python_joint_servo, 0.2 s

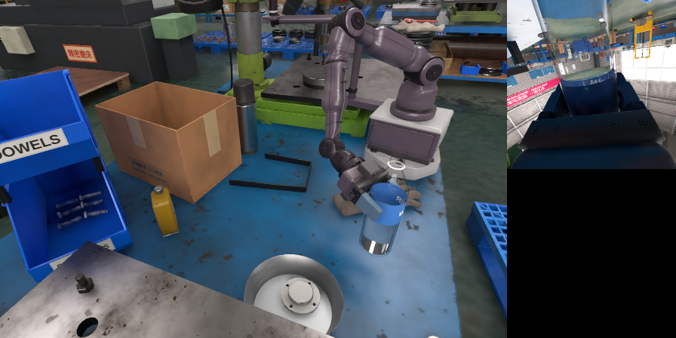R joints 38 58 31 105 70 49 -152, 443 73 152, 33 89 -31, -94 34 0, 69. Camera 976 161 591, -62 -53 -57, -62 78 -6
arm.servo_j([0.669, 1.019, 0.545, 1.837, 1.230, 0.863, -2.654])
arm.gripper.move(0.069)

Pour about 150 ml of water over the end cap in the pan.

arm.servo_j([0.679, 0.960, 0.560, 1.858, 1.230, 0.875, -2.615])
arm.gripper.move(0.065)
